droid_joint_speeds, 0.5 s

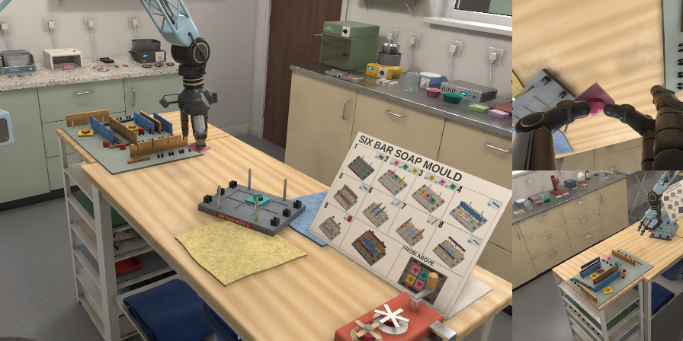R joints 44 40 21 109 -26 30 -54, 644 -305 150, 9 -4 -99, 67 74 3, 20, tips 0 -24 158, 30 99 175, 0 19 160, -30 95 176. Torso joints 627. Camera -442 -1201 681, 77 49 -40, 55 -83 5

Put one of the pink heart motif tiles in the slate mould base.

[0.22, 0.16, -0.04, -0.30, -0.06, 0.03, -0.28, 0.97, 0.000, 0.000, 0.000, 0.000, 0.000, 0.000, 0.000, 0.000, 0.000, 0.000, 0.000, 0.000, 0.000]
